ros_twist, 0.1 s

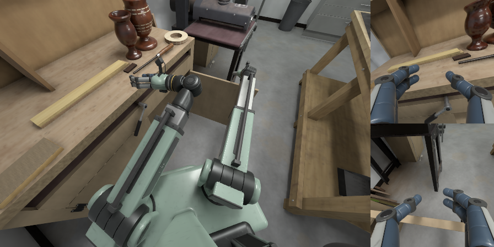R 731 -654 338, 68 -36 -64, -51 -86 -7, 42, tips 0 -30 145, 12 29 147, -12 29 146. L 505 51 624, 62 76 -17, 68 -64 -35, 52, tips 0 35 145, 12 -33 146, -12 -34 146. Camera 27 -19 967, 51 -14 -85, -26 -96 0

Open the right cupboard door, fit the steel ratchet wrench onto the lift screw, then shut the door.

right_twist: {linear: {x: 0.009, y: -0.045, z: -0.164}, angular: {x: -0.12, y: -0.05, z: -0.16}}
right_gripper: {position: 0.042}
right_thumb: {thumb_x: 0.000, thumb_y: 0.000, thumb_z: 0.000}
right_index: {index_x: 0.000, index_y: 0.000, index_z: 0.000}
right_middle: {middle_x: 0.000, middle_y: 0.000, middle_z: 0.000}
left_twist: {linear: {x: 0.000, y: 0.000, z: 0.000}, angular: {x: 0.00, y: 0.00, z: 0.00}}
left_gripper: {position: 0.052}
left_thumb: {thumb_x: 0.000, thumb_y: 0.000, thumb_z: 0.000}
left_index: {index_x: 0.000, index_y: 0.000, index_z: 0.000}
left_middle: {middle_x: 0.000, middle_y: 0.000, middle_z: 0.000}
